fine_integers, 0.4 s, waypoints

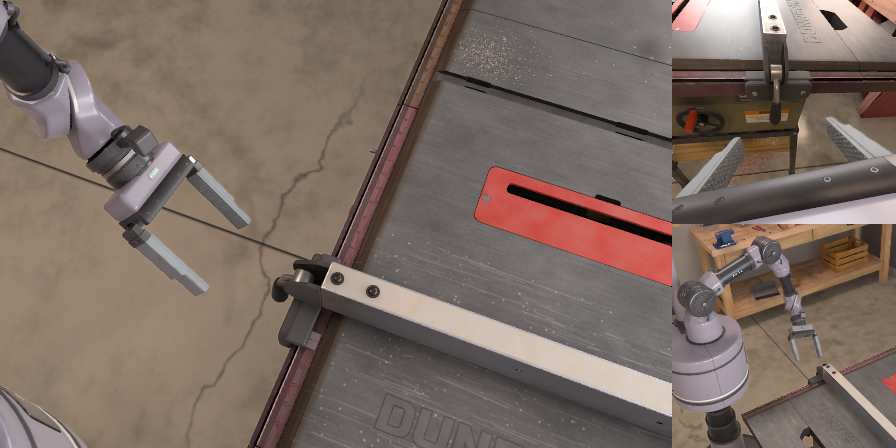R 426 -119 876, -17 -75 -64, -96 -1 28, 110. Camera 137 -400 1684, 42 17 -89, 37 -93 -1
42591,-11872,87627,17459,-15153,5115,11000

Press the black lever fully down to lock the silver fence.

done
